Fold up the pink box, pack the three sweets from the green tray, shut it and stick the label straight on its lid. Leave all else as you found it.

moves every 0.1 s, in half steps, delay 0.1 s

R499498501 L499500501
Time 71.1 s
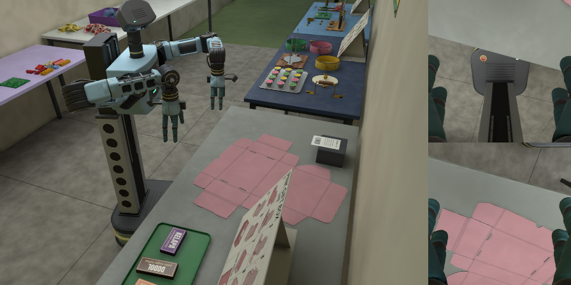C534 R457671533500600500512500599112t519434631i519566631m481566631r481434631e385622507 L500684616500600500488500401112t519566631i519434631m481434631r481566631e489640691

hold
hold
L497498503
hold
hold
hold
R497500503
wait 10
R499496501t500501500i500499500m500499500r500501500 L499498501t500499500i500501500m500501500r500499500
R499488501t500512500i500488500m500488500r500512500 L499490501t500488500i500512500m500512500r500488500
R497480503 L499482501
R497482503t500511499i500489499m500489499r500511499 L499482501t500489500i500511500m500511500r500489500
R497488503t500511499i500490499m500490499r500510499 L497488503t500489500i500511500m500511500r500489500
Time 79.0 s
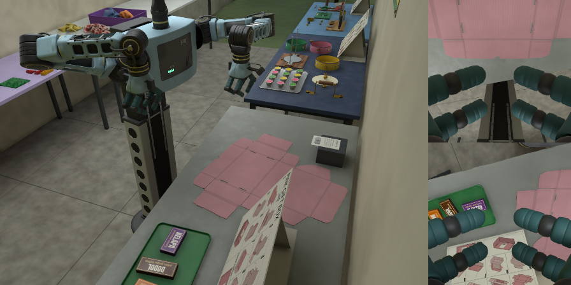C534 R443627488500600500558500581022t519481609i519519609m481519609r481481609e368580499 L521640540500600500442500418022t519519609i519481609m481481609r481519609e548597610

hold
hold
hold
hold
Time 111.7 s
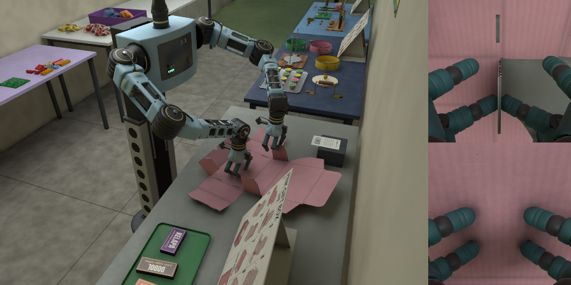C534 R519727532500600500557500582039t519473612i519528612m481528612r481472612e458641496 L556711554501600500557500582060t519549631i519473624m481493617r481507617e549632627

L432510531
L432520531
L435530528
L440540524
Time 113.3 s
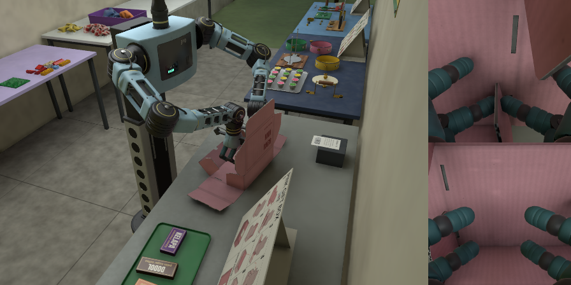C534 R511706532501600500557500582040t519472612i519528612m481528612r481472612e452632486 L539723562501600501557498582066t518549631i519466627m481493615r481507616e546638632

R376468467
R382500470
R408532477
R445560486
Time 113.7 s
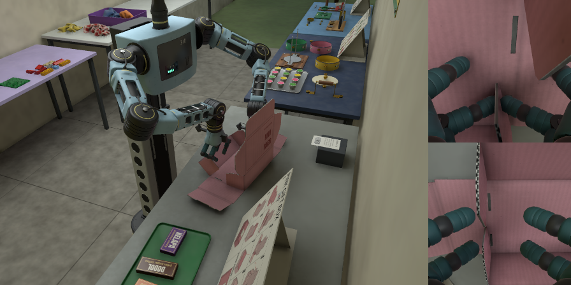C534 R493704527501600500557499582039t519472612i519528612m481527612r481472612e437630478 L539723562502600501557498582068t518549631i519464629m481493615r481507616e546638632

R474564493
R491546498
hold
hold
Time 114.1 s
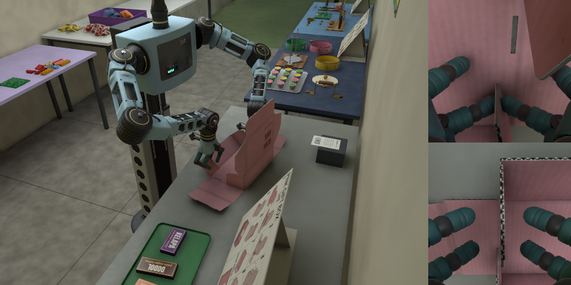C534 R489712526500600500557500582039t519472612i519528612m481527612r481472612e435633478 L539723562501600501557498582068t518549631i519464629m481493615r481507616e546638631

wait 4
R503502500
R506502500
hold
R503500500
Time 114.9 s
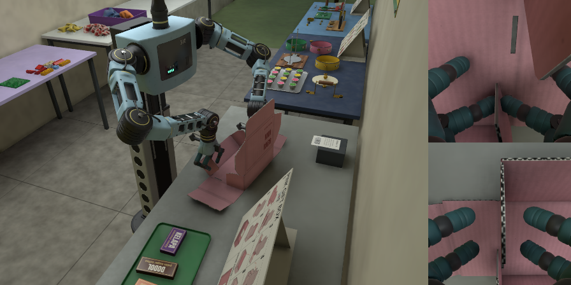C534 R490712526500600500557500582039t519472612i519528612m481527612r481472612e436633478 L539723562501600501557498582068t518549631i519464629m481493615r481507616e546638631

hold
hold
Rm500496503r500504503
hold
Rm500496503r500504503
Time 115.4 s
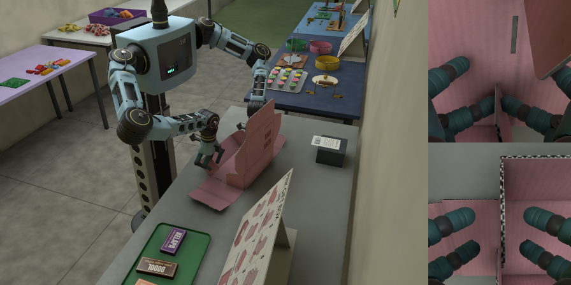C534 R490712526500600500557500582039t519472612i519528612m481525614r481475614e435633478 L539723562501600501557498582068t518549631i519464629m481493615r481507616e546638631

Rm500496503r500504503
Rm500496503r500504503
Rm500496502r500505502
Rm500494501r500506501
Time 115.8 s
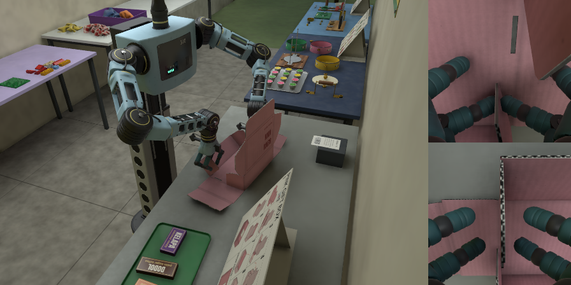C534 R490712526500600500557500582039t519472612i519528612m481521617r481479617e435633478 L539723562501600501557498582068t518549631i519464629m481493615r481507616e546638631

Rm500493500r500507500
Rm500493499r500507499
Rm500493499r500507499
Rm500493498r500507498
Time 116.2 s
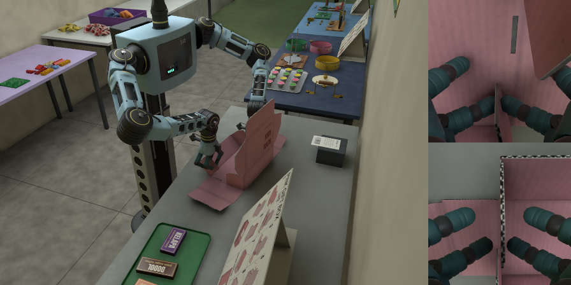C534 R490712526500600500557500582039t519472612i519528612m481513617r481487617e435633478 L539723562501600501557498582068t518549631i519464629m481493615r481507616e546638631

Rm500493498r500507498
Rm500493498r500507498
Rm500493498r500507498
R510506495m500493498r500508497
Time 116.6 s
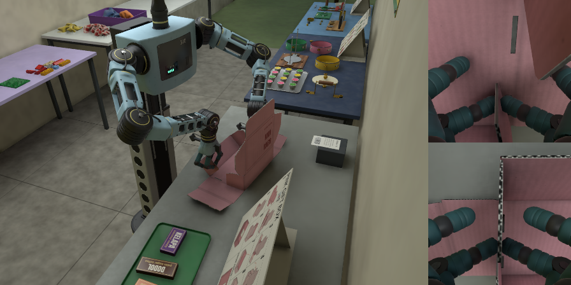C534 R490712526500600500557500582039t519472612i519528612m481508616r481493616e435633478 L539723562501600501557498582068t518549631i519464629m481493615r481507616e546638631

R525516487m500493497
R540530479
R547542478
R544552478e529514518 L497512503
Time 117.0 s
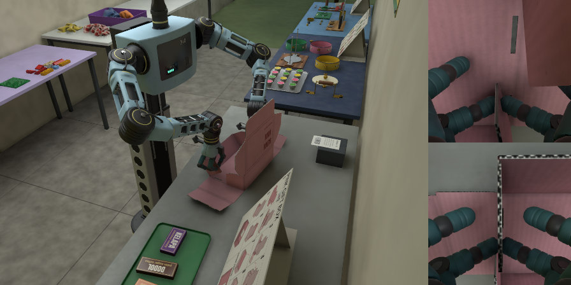C534 R495715523500600500557500582039t519472612i519528612m481507616r481493616e438634480 L539723562501600501557498582068t518549631i519464629m481493615r481507616e546638631

R534560483 L497502503
R523554486 L497498503
R512538492 Lt501501500i500496502
Lt501503499
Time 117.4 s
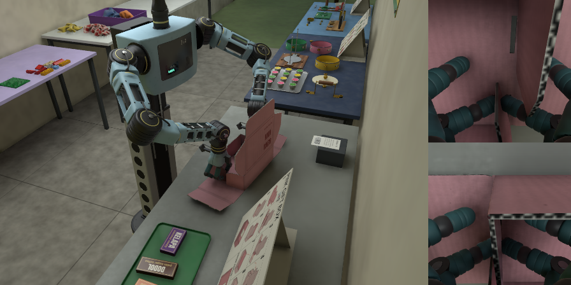C534 R499723521500600500557500582039t519472612i519528612m481507616r481493616e441637482 L539722562501600501557499582067t518546632i519463629m481493616r481508617e547638632

Li500496501
L497502500t500501499i500495501
L497502500
Lt500491500i500508501
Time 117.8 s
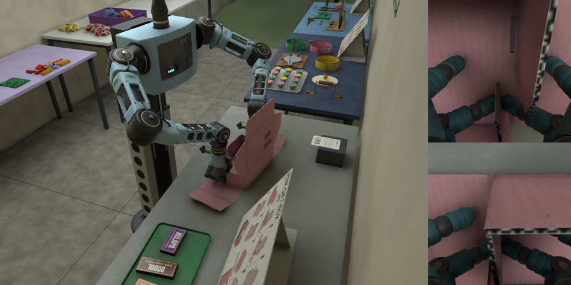C534 R499724521501600500557500582039t519472612i519528612m481507616r481493616e441637482 L539722562501600500557500582075t519549631i519458631m481493617r481508617e547638632

Lt500480501
Lt500484502i500513499
Lt500479498i500513499
Lt500478495i500513498
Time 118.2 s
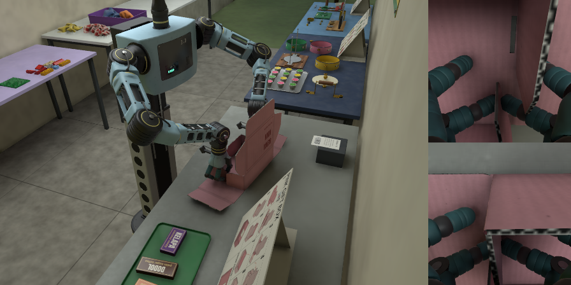C534 R499724521501600500557500582039t519472612i519528612m481507616r481493616e441637482 L539722563500600500557500582042t519529632i519470631m481493617r481508617e547637632

Lt500478493i500513497
Lt500479492i500512497
Lt500481490i500512496
Lt500482488i500512495
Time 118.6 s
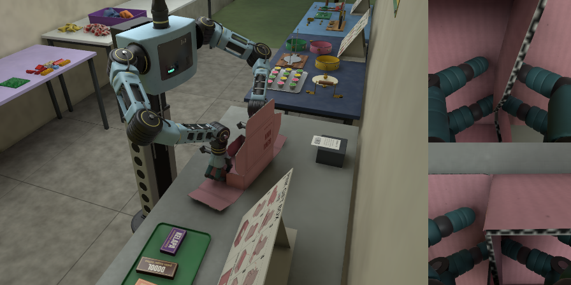C534 R499724521501600500557500582039t519472612i519528612m481507616r481493616e441637482 L539722563500600500557500582002t519503623i519485628m481493617r481508617e547638632

Lt500485491i500512495
hold
hold
Li500513495
Rm500495498r500505498
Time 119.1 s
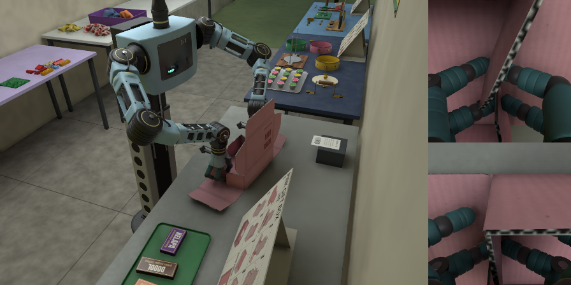C534 R500724521501600500557500582039t519472612i519528612m481507615r481493616e441637482 L539722563500600500557500582000t519498621i519484628m481493617r481508617e547638633

R500504497m500498499r500502499 L496506499
R500502494t500499501i500501501m500501500r500499500 L496510499i500514494
R505494488t500496503i500504503m500504500r500497500 L496514499
R512482481t500493506i500508506m500505500r500495500 L497516500
R528468472t500492507i500510508m500516495r500484495 L497516500
R541460469t500498502i500503502m500524495r500480497
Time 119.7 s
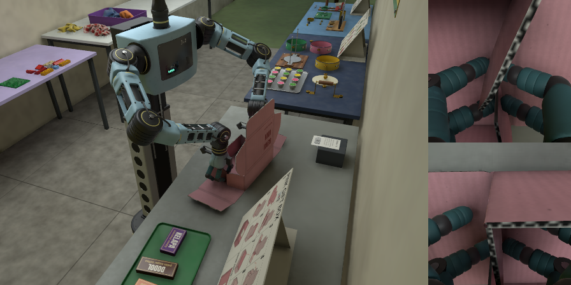C534 R501723519500600500557500582050t519467617i519533616m481512616r481489616e442636482 L539722562500600500557500582000t519498621i519484627m481493616r481507617e547638633

R552466493t500505496i500495496m500517497r500485498
R551472518t500508493i500491493m500507499r500493499
R528450514m500500499
R501420490503500497500m500500499r500500499
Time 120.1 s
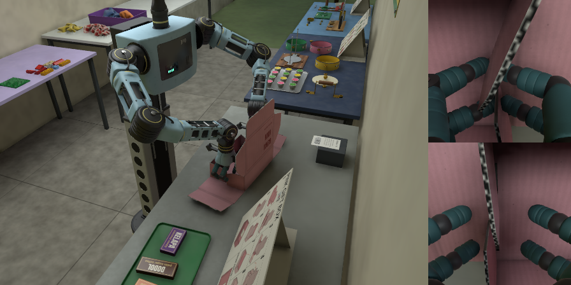C534 R508717518500600500557500582042t519471613i519529614m481528612r481472613e446634483 L539722562500600500557500582000t519498621i519484627m481493616r481507617e547638632

R470414452514500491500i500499499m500500499r500502498
R448432424524500482500m500501500e382454440
R432460405534500477500m500501501
R428480395540500474500
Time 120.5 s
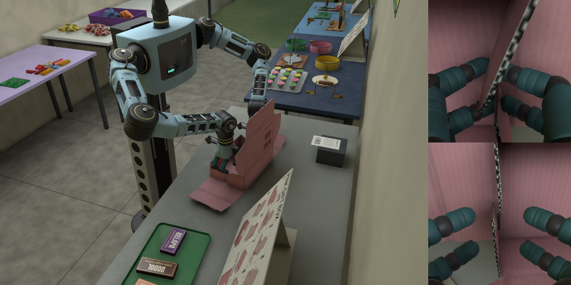C534 R504706512506600507557491582039t519473612i519527612m481527611r481473612e431628475 L539723562500600499557500582000t519498621i519484627m481493616r481507617e547638632

R425504389538500475500
R423528388534500477500
R426554391527500482500
R434574400519500485500
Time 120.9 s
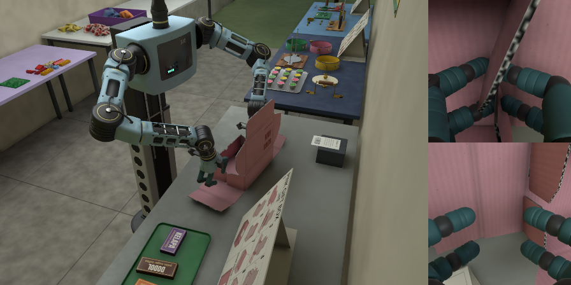C534 R492706495519594528553467578039t519473612i519527612m481528612r481473611e410625473 L539722562500600500557500582000t519498621i519484627m481493616r481507617e546638632

R452594430511500491500
R472602459505502494500
R488580484
hold
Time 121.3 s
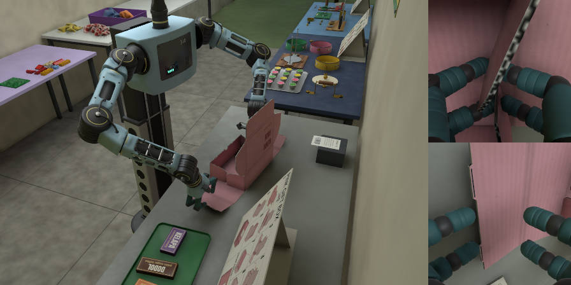C534 R485720484524591535552458575039t519473612i519527612m481528612r481473611e408630475 L539722562500600500557500582000t519498621i519484627m481493616r481507617e546638632

R499518501
hold
hold
hold
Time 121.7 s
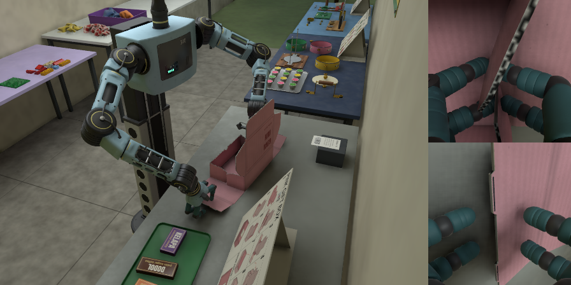C534 R485724484525591534552458574039t519473612i519527612m481528612r481473611e409631475 L539722562500600500557500582000t519498621i519484627m481493616r481507617e546638632

hold
R521496522500496500500
R539486540e530500497
R547456553500496500500e527490494
